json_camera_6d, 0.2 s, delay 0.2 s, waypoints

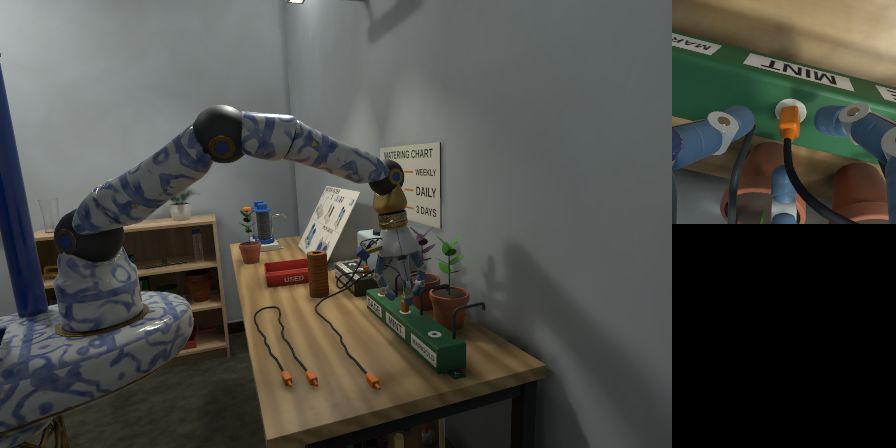R 148 149 803, 18 97 15, -1 -15 99, 44, tips 0 -30 147, 26 15 147, -26 15 147. Base. Camera 384, -5 -98 -17
{"arm": {"position": [0.148, 0.149, 0.803], "rotation": [-0.983, 0.183, 0.012, -0.015, -0.145, 0.989], "gripper": 0.044, "thumb": [0.000, -0.030, 0.147], "index": [0.026, 0.015, 0.147], "middle": [-0.026, 0.015, 0.147]}, "base": [0.000, 0.000, 0.000]}

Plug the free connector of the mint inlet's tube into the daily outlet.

{"arm": {"position": [0.139, 0.106, 0.797], "rotation": [-0.983, 0.184, 0.012, -0.015, -0.146, 0.989], "gripper": 0.044, "thumb": [0.000, -0.031, 0.147], "index": [0.027, 0.016, 0.147], "middle": [-0.027, 0.015, 0.147]}, "base": [0.000, 0.000, 0.000]}
